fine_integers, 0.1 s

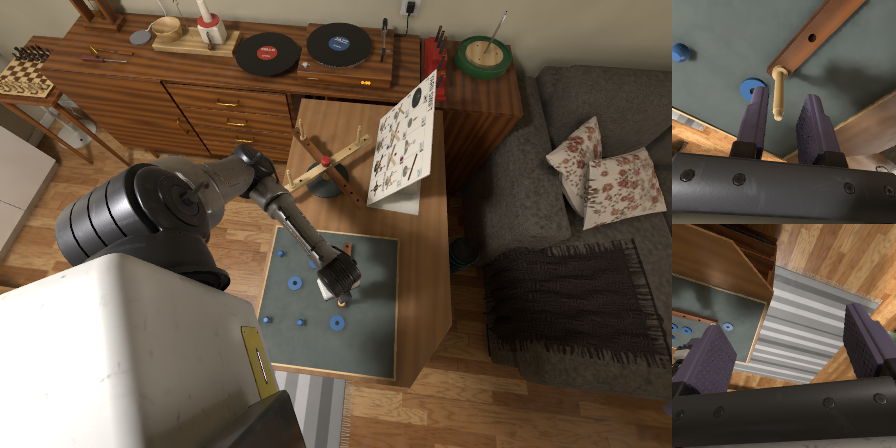R 545 -252 513, 0 0 -100, 0 -100 0, 94. L 238 159 149, 0 0 -100, 100 -1 0, 27. Base. Head 66 68. Camera 183 52 908, 16 35 -93, 91 -41 0
54548,-25201,51342,31400,-3,7,9400,23805,15924,14862,-22256,-22128,6,2723,0,0,0,11505,11809

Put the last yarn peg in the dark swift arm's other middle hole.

54559,-25135,51337,31412,4,15,9400,23723,13552,14330,-22274,-22115,12,2723,0,2,-3,11486,11810
